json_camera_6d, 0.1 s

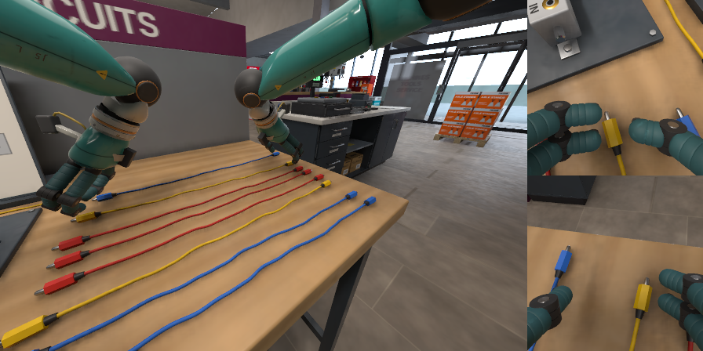R 61 -71 546, 36 44 83, 78 35 -52, 73, tips 0 -45 146, 12 45 146, -12 45 146. L -327 51 309, -53 84 13, -23 -29 93, 20, tips 0 19 129, 12 -18 130, -12 -18 130. Base. Head -26 26. Camera 1061, 0 -90 -43
{"right": {"position": [0.061, -0.071, 0.546], "rotation": [0.516, -0.828, 0.217, 0.779, 0.349, -0.521], "gripper": 0.073, "thumb": [0.000, -0.045, 0.146], "index": [0.012, 0.045, 0.146], "middle": [-0.012, 0.045, 0.146]}, "left": {"position": [-0.327, 0.051, 0.309], "rotation": [-0.815, -0.462, -0.349, -0.232, -0.293, 0.928], "gripper": 0.020, "thumb": [0.000, 0.019, 0.129], "index": [0.012, -0.018, 0.130], "middle": [-0.012, -0.018, 0.130]}, "base": [0.000, 0.000, 0.000], "head": [-0.450, 0.449]}

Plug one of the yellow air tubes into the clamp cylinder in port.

{"right": {"position": [0.059, -0.063, 0.551], "rotation": [0.516, -0.829, 0.217, 0.780, 0.349, -0.520], "gripper": 0.073, "thumb": [0.000, -0.045, 0.145], "index": [0.012, 0.044, 0.147], "middle": [-0.012, 0.044, 0.147]}, "left": {"position": [-0.327, 0.051, 0.309], "rotation": [-0.815, -0.462, -0.349, -0.232, -0.293, 0.928], "gripper": 0.020, "thumb": [0.000, 0.019, 0.129], "index": [0.012, -0.018, 0.130], "middle": [-0.012, -0.018, 0.130]}, "base": [0.000, 0.000, 0.000], "head": [-0.449, 0.449]}
